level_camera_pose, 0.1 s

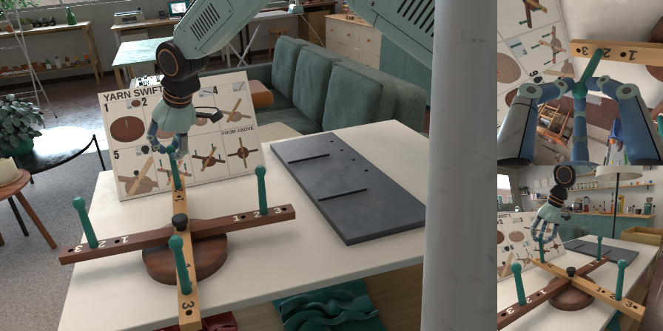R -215 358 791, -32 89 33, -40 19 -90, 17, tips 0 -17 146, 15 8 146, -14 8 146. Base. Camera 531, -4 47 88, 100 9 0
R446589448468589533460519410017t500500500i500500500m500500500 B500500500

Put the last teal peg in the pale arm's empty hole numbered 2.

R446589448468589533460519410022t500497500i503502500m497502500
